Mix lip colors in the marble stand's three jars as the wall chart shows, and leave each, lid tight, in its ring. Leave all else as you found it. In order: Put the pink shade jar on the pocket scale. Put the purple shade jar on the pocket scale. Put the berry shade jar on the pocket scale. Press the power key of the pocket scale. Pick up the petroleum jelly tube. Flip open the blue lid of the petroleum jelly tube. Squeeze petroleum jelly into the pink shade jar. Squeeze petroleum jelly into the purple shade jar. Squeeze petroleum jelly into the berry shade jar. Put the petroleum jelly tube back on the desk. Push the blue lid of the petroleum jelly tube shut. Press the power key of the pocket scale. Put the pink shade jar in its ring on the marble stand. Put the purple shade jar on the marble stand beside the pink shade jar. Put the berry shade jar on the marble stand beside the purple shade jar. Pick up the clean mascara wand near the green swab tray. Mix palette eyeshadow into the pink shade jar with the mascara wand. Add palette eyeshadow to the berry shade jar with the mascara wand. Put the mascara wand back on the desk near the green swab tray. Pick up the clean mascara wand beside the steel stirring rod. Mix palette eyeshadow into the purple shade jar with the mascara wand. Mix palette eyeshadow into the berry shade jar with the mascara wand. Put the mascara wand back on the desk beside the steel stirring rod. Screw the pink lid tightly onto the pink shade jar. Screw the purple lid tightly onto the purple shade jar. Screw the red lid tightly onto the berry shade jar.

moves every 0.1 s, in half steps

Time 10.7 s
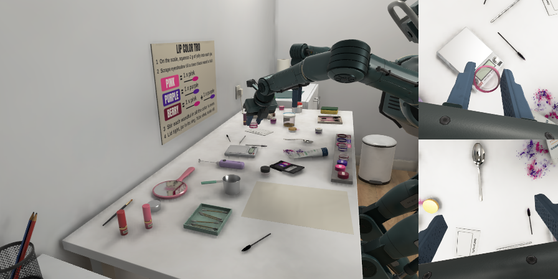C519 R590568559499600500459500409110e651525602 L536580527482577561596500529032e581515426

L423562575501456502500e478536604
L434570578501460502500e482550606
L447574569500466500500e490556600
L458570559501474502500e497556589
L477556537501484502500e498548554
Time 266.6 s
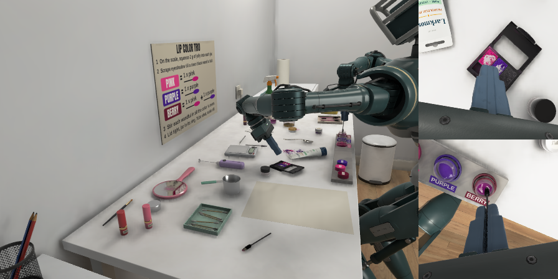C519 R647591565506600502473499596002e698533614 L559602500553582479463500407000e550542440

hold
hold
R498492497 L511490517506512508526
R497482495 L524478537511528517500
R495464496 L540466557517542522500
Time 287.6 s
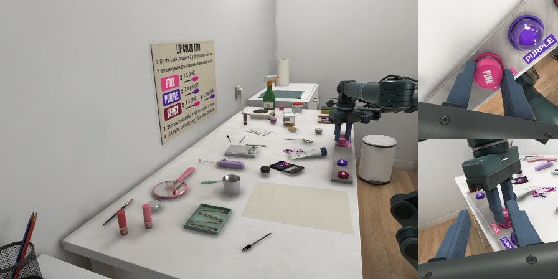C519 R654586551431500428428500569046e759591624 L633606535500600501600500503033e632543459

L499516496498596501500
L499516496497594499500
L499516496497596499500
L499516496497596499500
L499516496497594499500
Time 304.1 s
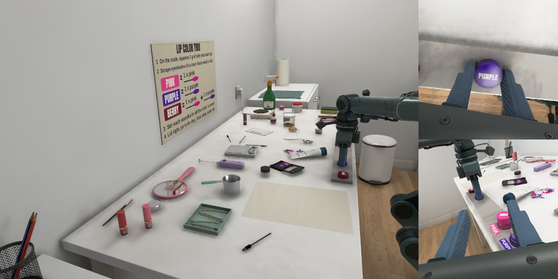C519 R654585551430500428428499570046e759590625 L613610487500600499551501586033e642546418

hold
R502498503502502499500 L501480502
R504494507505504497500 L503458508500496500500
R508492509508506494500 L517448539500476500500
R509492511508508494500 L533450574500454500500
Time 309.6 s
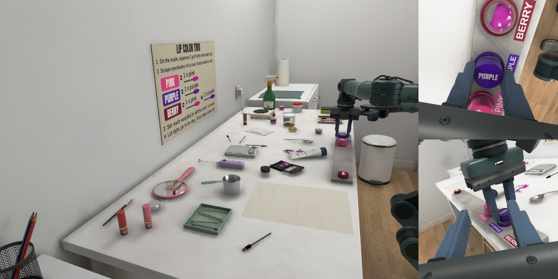C519 R664586562419500441441500581046e779592619 L639606549499600500584501446033e634545474

L500514500500594500500
L500514500499594498500
L502516499499596498500
L502516499499596498500
L502516499499596498500
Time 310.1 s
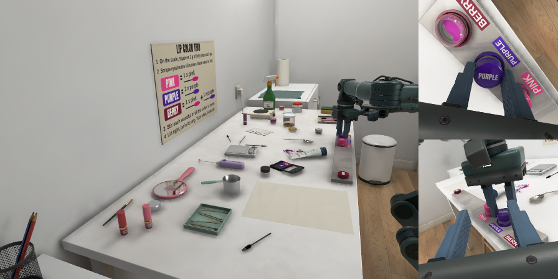C519 R664586562419500441441500581046e779592619 L639606549500600501513501401033e634545474

L502514499499594498500
L502516499498596501500
L502516499498596501500
L502516499497596499500
L502516499499596498500
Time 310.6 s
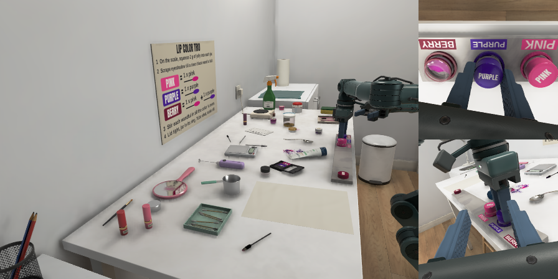C519 R664586562419500441441500581046e779592619 L639606549500600500432500426033e634546474

L502516499499596498500
L502516499499592498500
L501516497497564499500
L501516497500528500500
hold
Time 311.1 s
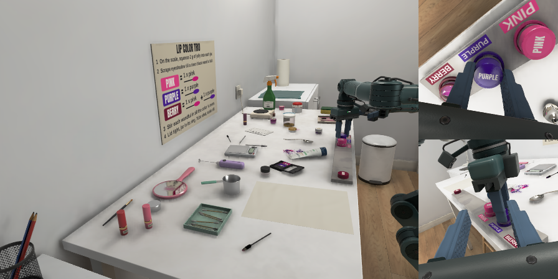C519 R664586562419500441441500581046e779592619 L640606549500600501404500472033e634546474

hold
R494502499 L501504497
R492502496 L502494499497494499500
R490500492 L502482499497464499500
R489500491 L503470498500428500500
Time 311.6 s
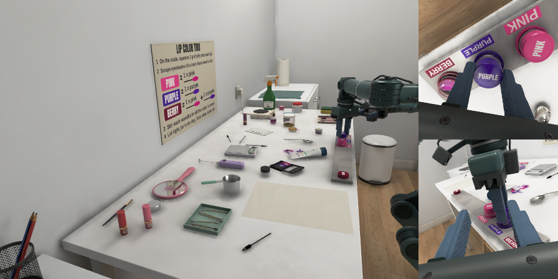C519 R662586561419500441441500581046e777592620 L640604549500600500410500456033e634545474

R487500492 L503470498502404499500
R487500492 L503474498502392499500
R487500492 L504478499500390500500
R488502489 L504478499500390500500
R486502490 L504478499500388500500
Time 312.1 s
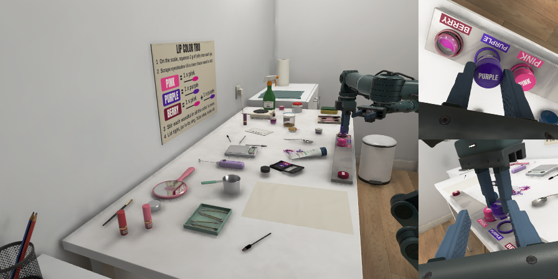C519 R659586559419500441441500581046e772591622 L641597548500600500489500401033e634542473

R487502492 L503478498500386500500e502480499
R487500492 L503478498500388500500e502480499
R489500491 L503478498500388500500e502482499
R488500489502500499500e467462529 L503478498502388499500e501482497
R486502490e458446538 L503480498502388499500e502482496
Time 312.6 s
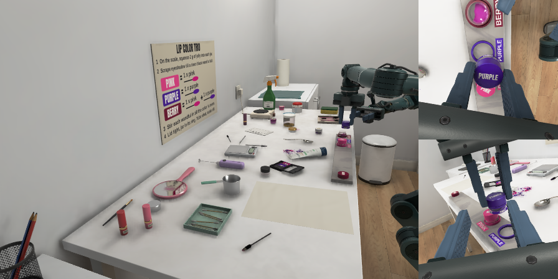C519 R655586556419500441441500581046e765587626 L642591548500600500581500441033e634537473

R486500490500500500500e457448533 L502478499500390500500
R488502489e461456524 L504478499500388500500
R488502493 L504478499500388500500
R487502492 L504478499500388500500
R488502489 L503478498500388500500
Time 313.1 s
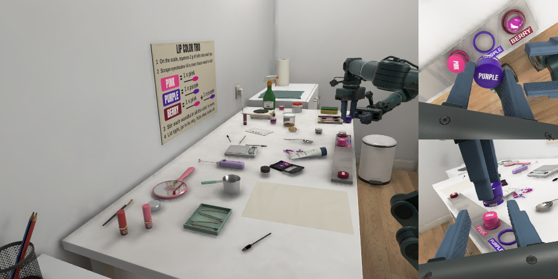C519 R652586554419500441441500581046e756578631 L643585548500600500592500539033e635531473

R487502492502500499500 L503480498500392500500
R490502492 L503484498500412500500
R494500494500500500500 L502488499500438500500
L502494499500468500500
hold
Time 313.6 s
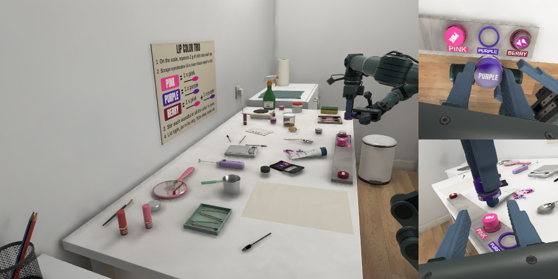C519 R650586552419500441441500581046e752576632 L643582547500600500554500584033e636528472

hold
hold
R474494486500500500497
R451488473
R450492468
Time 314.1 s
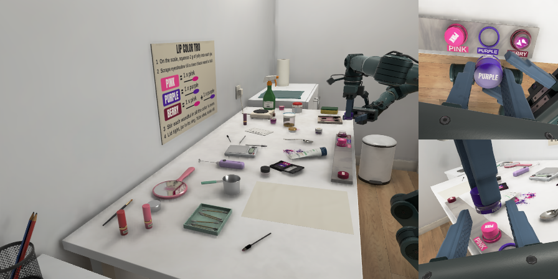C519 R643585549419500441441500581043e744575631 L643582547500600500555500584033e636528472

R465498476
R482500488
hold
R500500500
hold
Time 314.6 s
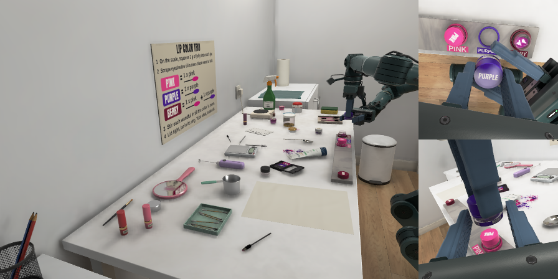C519 R640585546419500442442500581043e737573630 L643582547500600500555500584033e636528472

R500500500500500500460
R500500500500500500460
R500500500500500500460
R500500500
hold
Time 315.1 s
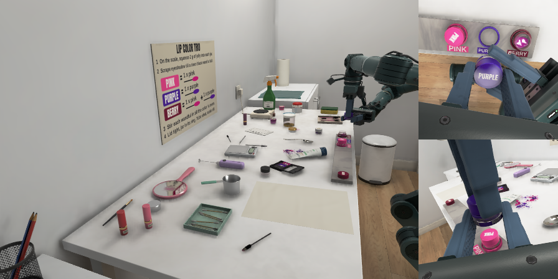C519 R640585546419500441441500581032e737573630 L643582547500600500555500584033e636528472

hold
hold
L500500500500540500500
L500500500500580500500
L500500500500598500500
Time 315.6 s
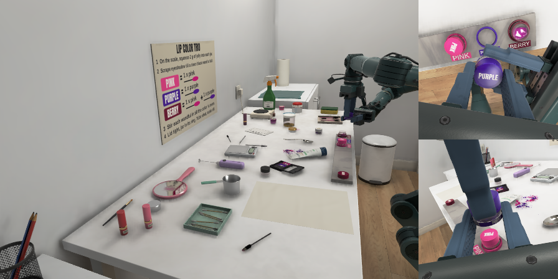C519 R640585546419500442442500581032e737573630 L643582547500600500582500558033e636529472

L500500500500598500500
L500500500500598500500
L500500500500600500500e499504498
L500500500500598500500
L501500502500598500500
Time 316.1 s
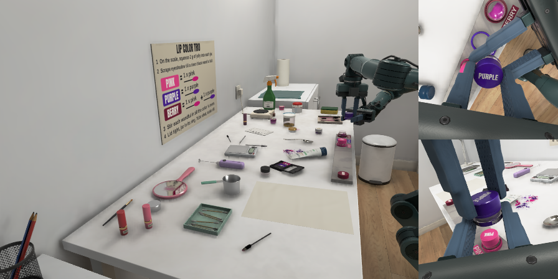C519 R640585546419500442442500581032e737573630 L643582547500600500596500471033e635531472

L501500502500598500500
L501500502500600500500
L500500500500600500500
L500500500500598500500
L500500500500592500500
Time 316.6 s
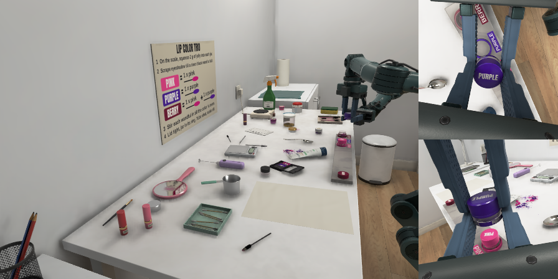C519 R640585546419500442442500581032e737573630 L643582547500600501536501407033e635534472

L501500502500588500500
L502500499500588500500
L502498499498588501500
L501498497498588501500
L502500499497584499500
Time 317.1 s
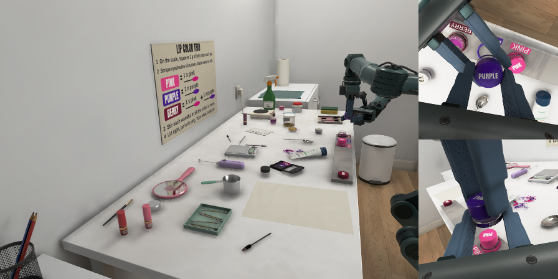C519 R639585546418500443443499582033e736572630 L643582548500600501461501408033e635536473

L501500497497556499500
hold
hold
hold
hold
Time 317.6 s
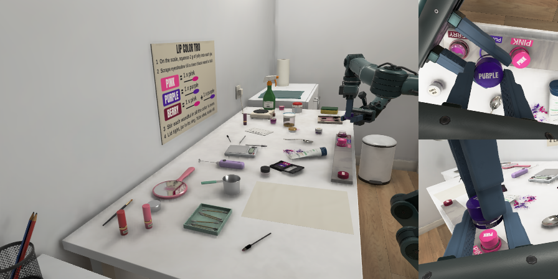C519 R639585546418500443443500582032e736572630 L643582548501600500448501415033e635537473

R500500500500500500500
hold
L499500496500504500500
hold
R501500502500498500514
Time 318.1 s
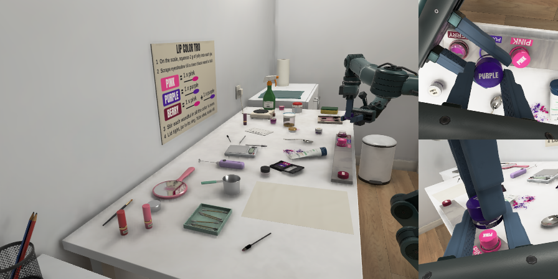C519 R639585546417500444444499583033e735572630 L643582548500600501447501415033e635537473

hold
hold
hold
hold
hold
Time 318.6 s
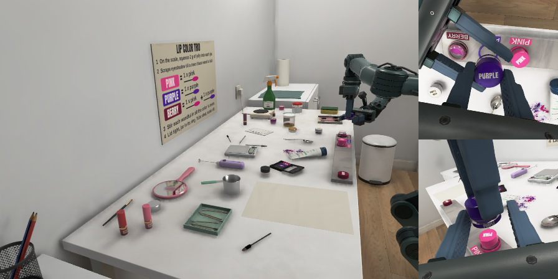C519 R639585546418500443443499582046e736572630 L643582547500600500446501416033e634537473

hold
hold
hold
hold
hold
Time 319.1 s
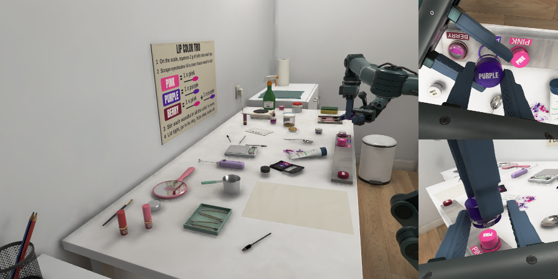C519 R639585546418500443443499582046e736572630 L643582547500600500446501416033e634537473

R519500511497496499500
R539500527497494499500 L500500500500494500500
R557498542 L500502500498462501500
R563498544 L500508500498428501500
R557500539e589512501 L496520501500422500500
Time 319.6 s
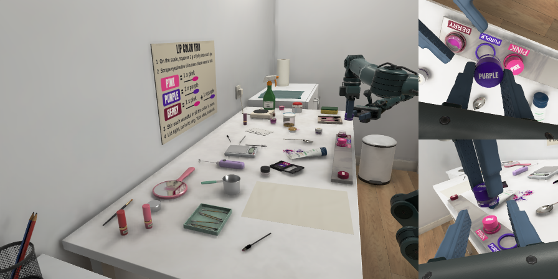C519 R652585555419500441441500581046e754577632 L643583547500600500478500402033e635536473

R544502533e559480509 L492530503500430500500
R537500526500500500500e537454516 L489536502500434500500
R538498525e533446517 L491544504500426500500
R537498523e529452512 L487558506502406499500
R527498516e524466508 L486564504500394500500
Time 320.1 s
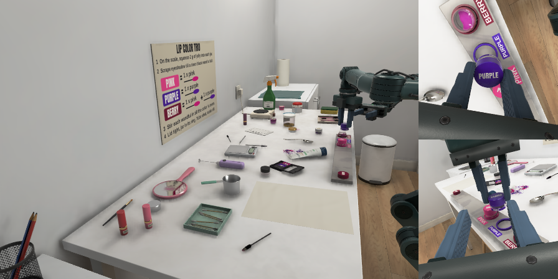C519 R662585562419500441441500581046e766567635 L640596548501600500551499414033e634541473

R513500508 L492552503500398500500
L498536501501414502500
L500528500500434500500
R499500498 L500518500500456500500
L500508500500480500500
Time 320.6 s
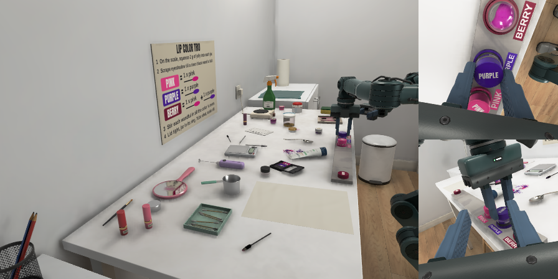C519 R663585562419500441441500581046e768565635 L640604549500600500592499460033e634546474

L500502500500494500500
hold
hold
hold
hold
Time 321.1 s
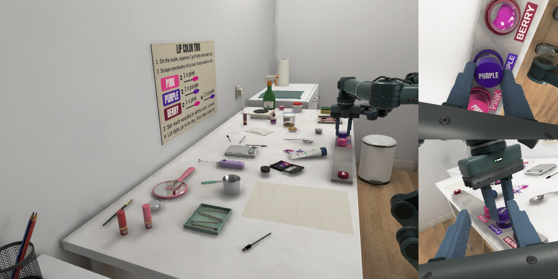C519 R663585562419500441441500581046e767565635 L640604549501600500592499461033e634546474

L500502500
L500504500
L502508499
L500508500
L500510500
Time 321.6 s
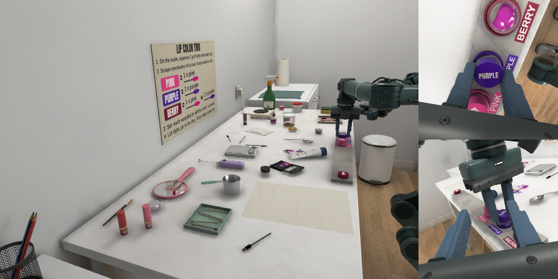C519 R663585562419500441441500581046e767565635 L640606549501600500592499461033e634547474

L500510500
L500508500
L500510500
L500500500
hold
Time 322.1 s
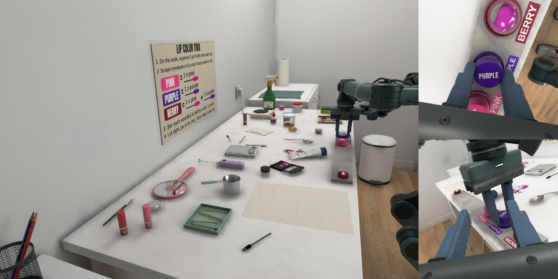C519 R663585562419500441441500581046e767565635 L640606549501600500592499461033e634547473

hold
hold
hold
L500500500500500500511
hold
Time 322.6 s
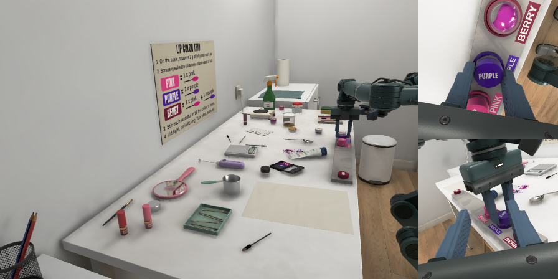C519 R663585562419500441441500581046e767565635 L640606549501600500592499461039e634547474

hold
hold
hold
hold
L500480500
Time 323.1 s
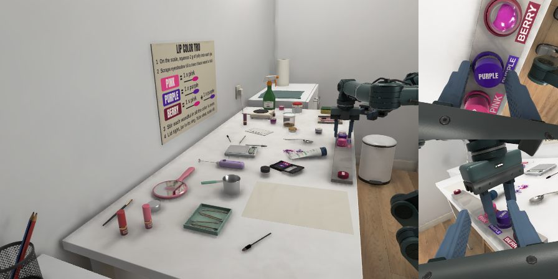C519 R663585562419500441441500581046e767565635 L640606548501600499592499461044e634547474

L497462492500496500503
L485456462500478500500
L470464426500458500500
L459474402500444500500
L458486393500438500500
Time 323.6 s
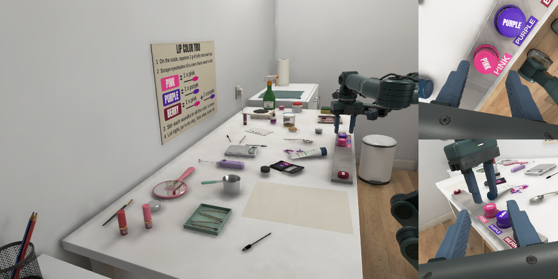C519 R663585562419500441441500581046e767565635 L633597532500600500600500493047e632543460

L457494392500438500500
L456496390500438500500
L456498390499436498500
L456500390499436498500
L457504392500438500500
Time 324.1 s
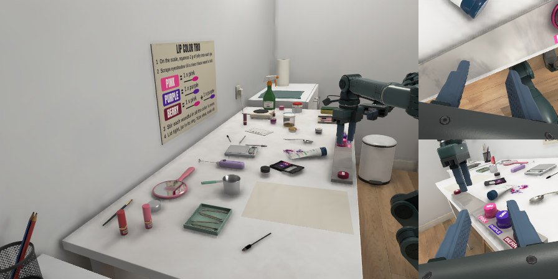C519 R663585562419500441441500581046e767565635 L621596503500600500586499550047e637543431

L457506392500438500500e538498412
L457508392500438500500
L455508393498438501500
L454512391497438499500
L457514396500442500500
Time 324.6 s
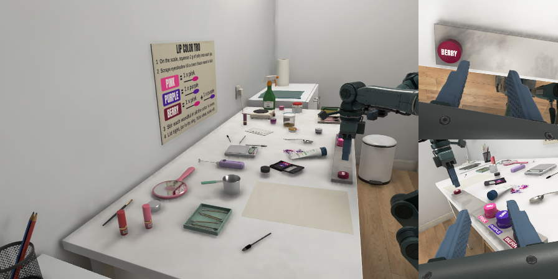C519 R663585562419500441441500581046e767564635 L609599473500600500544500590047e647544411

L467514418500454500500
L478510442498468501500
L488504472498484501500
L496502491
hold
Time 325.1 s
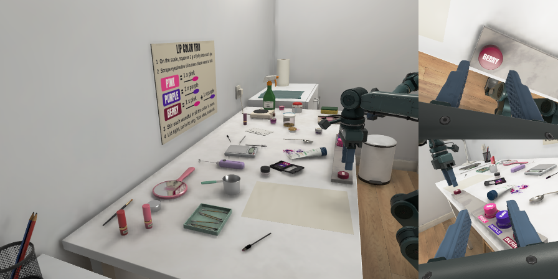C519 R663585562419500441441500581046e767565635 L605601463500600500525500597047e653545404

L498500501500500500500
hold
L499504503500500500497
L496522505
L492542506
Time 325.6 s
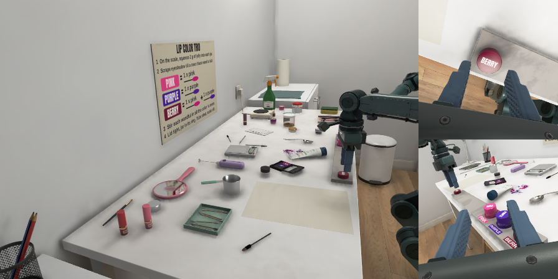C519 R663585562419500441441500581046e767565635 L604604463500600500525500597044e652546405

L493544504
L497534502
L500520500
hold
L500500500
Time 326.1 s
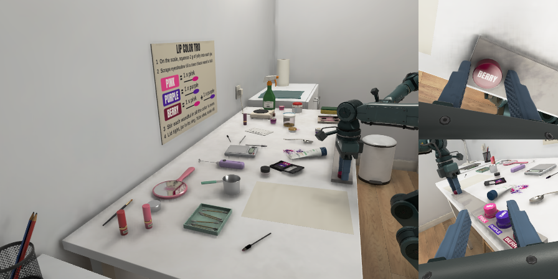C519 R663585562419500441441500581046e767565635 L603610464500600500525500597044e651548406

hold
hold
hold
L500500500500500500460
L500500500500500500460
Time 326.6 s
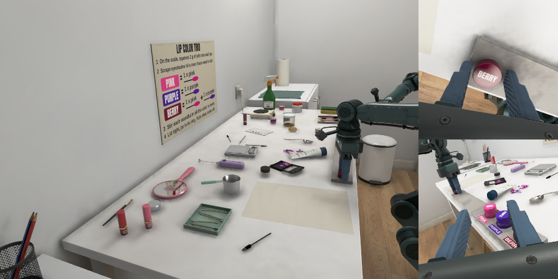C519 R663585562419500441441500581046e767565635 L603610464500600500525500597037e651548406

L500500500500500500460
hold
hold
hold
hold
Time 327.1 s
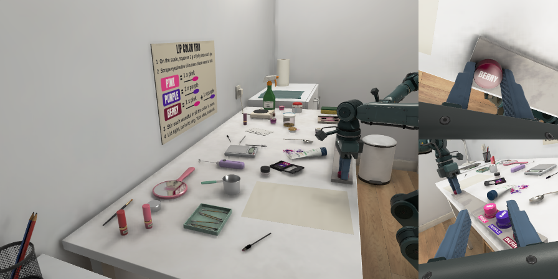C519 R663585562419500441441500581046e767565635 L603610464500600500525500597033e651548406

hold
R501500502 L500478500
R503500505500502500500 L504458507500498500500
R507502507500504500500e508500497 L518446538500488500500e488480515
R507502507500506500500e516502499 L533444574500478500500
